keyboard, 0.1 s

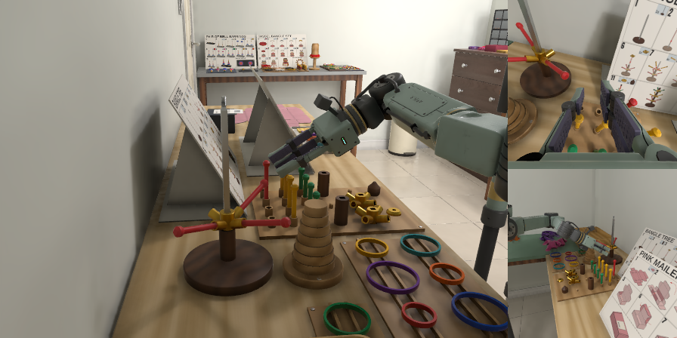R 58 268 773, -84 53 -7, -20 -19 96, 27. Base. Camera 399, 0 34 94, 100 0 0

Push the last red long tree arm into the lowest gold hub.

> d4 f5 w22 k3 j2
